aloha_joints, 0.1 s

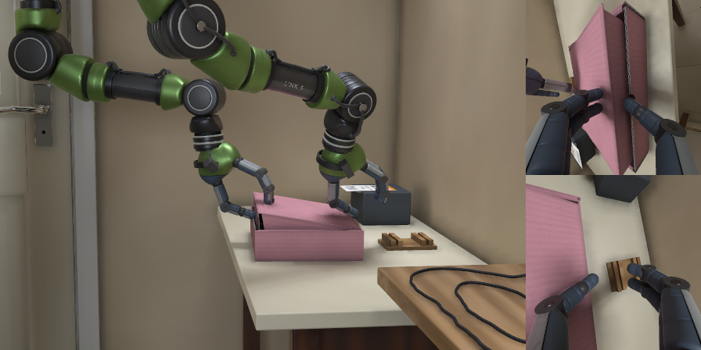R joints -9 23 54 22 -78 11, 653 -74 86, 58 21 -78, 80 -31 51, 40, tips 0 -30 146, 12 27 147, -12 27 146. L joints -31 -7 90 0 -78 -2, 454 -5 82, 59 -38 -71, -59 38 -71, 29, tips 0 24 146, 12 -23 146, -12 -22 147. Torso joints 782. Base. Camera -87 -1463 366, 35 93 -14, 94 -35 1
[-0.535, -0.120, 1.573, 0.003, -1.365, -0.040, 0.23, 0.000, 0.024, 0.146, 0.012, -0.023, 0.146, -0.012, -0.022, 0.147, -0.155, 0.398, 0.940, 0.383, -1.366, 0.189, 0.32, 0.000, -0.030, 0.146, 0.012, 0.027, 0.147, -0.012, 0.027, 0.146, 0.782, 0.000, 0.000, 0.000]

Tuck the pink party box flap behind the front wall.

[-0.542, -0.140, 1.579, 0.002, -1.347, -0.033, 0.20, 0.000, 0.021, 0.145, 0.012, -0.021, 0.146, -0.012, -0.022, 0.146, -0.156, 0.396, 0.939, 0.383, -1.365, 0.188, 0.36, 0.000, -0.035, 0.146, 0.012, 0.027, 0.146, -0.012, 0.027, 0.146, 0.782, 0.000, 0.000, 0.000]
